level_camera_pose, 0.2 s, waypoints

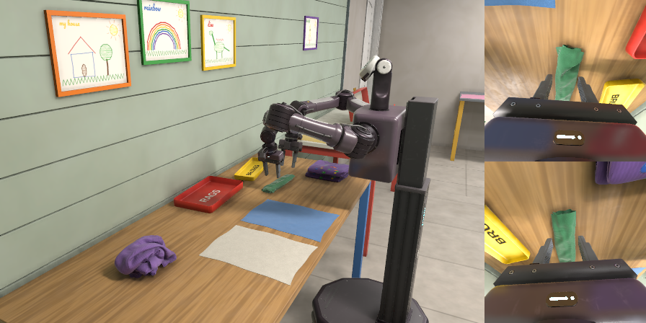R 232 622 1887, -12 97 -20, 86 0 -52, 50. L 144 620 1738, 12 97 21, -86 0 51, 51. Base. Camera 1486, 0 31 95, 100 0 0
R558655722488597480586500448050 L536655685512597521414500551051 B500500500

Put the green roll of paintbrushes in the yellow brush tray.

R556661720490598485586500448074 L538660690510598516414500552074
